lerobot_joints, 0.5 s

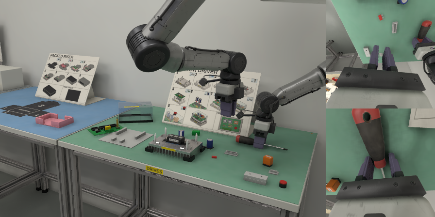R joints 14 28 -71 81 -157 58 26, 296 -150 864, 6 4 -100, 56 -83 0, 41. L joints 36 28 -93 113 34 -84 -74, 259 63 1035, 0 0 -100, 28 -96 0, 14. Torso joints 690. Base. Camera -542 782 1349, 83 -48 -28, -49 -87 1
{"right_j1.pos": 14.1, "right_j2.pos": 27.9, "right_j3.pos": -71.1, "right_j4.pos": 81.3, "right_j5.pos": -156.8, "right_j6.pos": 58.0, "right_j7.pos": 26.4, "right_grip.pos": 43, "left_j1.pos": 35.6, "left_j2.pos": 28.2, "left_j3.pos": -93.4, "left_j4.pos": 113.2, "left_j5.pos": 33.9, "left_j6.pos": -84.1, "left_j7.pos": -74.3, "left_grip.pos": 15, "t1.pos": 690.0, "forward.pos": 0.0, "left.pos": 0.0, "turn_left.pos": 0.0}

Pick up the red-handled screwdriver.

{"right_j1.pos": 14.1, "right_j2.pos": 27.9, "right_j3.pos": -71.0, "right_j4.pos": 81.3, "right_j5.pos": -156.8, "right_j6.pos": 58.1, "right_j7.pos": 26.4, "right_grip.pos": 19, "left_j1.pos": 35.6, "left_j2.pos": 28.2, "left_j3.pos": -93.4, "left_j4.pos": 113.2, "left_j5.pos": 33.9, "left_j6.pos": -84.2, "left_j7.pos": -74.3, "left_grip.pos": 15, "t1.pos": 690.0, "forward.pos": 0.1, "left.pos": 0.0, "turn_left.pos": 0.0}
